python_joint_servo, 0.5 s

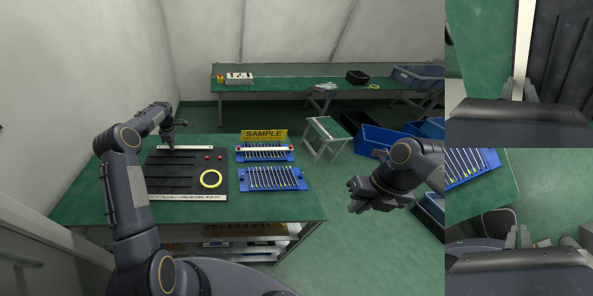R joints 10 -2 8 107 -20 75 2, 352 -300 182, 0 0 -100, 0 -100 0, 8. L joints 24 52 13 49 -30 76 -86, 603 427 31, 0 0 -100, -97 -24 0, 23. Torso joints 498. Base. Camera 52 20 635, 69 17 -70, 24 -97 0
right.servo_j([0.179, -0.036, 0.132, 1.870, -0.354, 1.304, 0.041])
right.gripper.move(0.008)
left.servo_j([0.417, 0.899, 0.223, 0.851, -0.524, 1.327, -1.508])
left.gripper.move(0.023)
torso.move(0.498)
base.move(0.000, 0.000, 0.000)

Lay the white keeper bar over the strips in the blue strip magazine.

right.gripper.move(0.009)
left.servo_j([0.335, 0.792, 0.228, 0.931, -0.513, 1.385, -1.427])
left.gripper.move(0.000)
